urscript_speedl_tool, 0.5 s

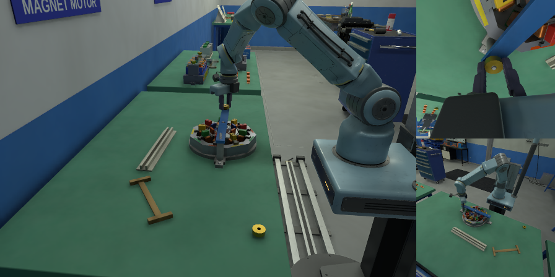R 77 398 1147, 0 100 0, -75 0 -66, 27. Base. Camera 498, 0 43 90, 100 -1 0

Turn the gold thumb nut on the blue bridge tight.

speedl(in_tool([0.003, -0.002, 0.000, 0.00, 0.00, 0.24]), a=5)
rq_move(255)
set_base([0.000, 0.000, 0.000])
